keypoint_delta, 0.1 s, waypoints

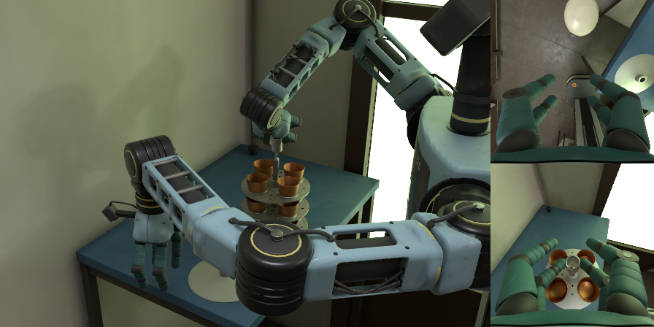R 77 540 1250, 20 58 79, 97 0 -25, 40, tips 19 -28 131, 19 28 131, -19 18 132, -19 -17 132. L -150 623 822, 0 100 0, 19 0 98, 49, tips 19 33 131, 19 -32 131, -19 -32 131, -19 32 131. Base. Camera 825, 0 45 89, 100 0 0

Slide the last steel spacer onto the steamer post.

R500530500504499500495499502t500500500i500500500m500487496r500514495 L500501500499499501499499501t500499500i500500500m500500500r500500500 B500500500
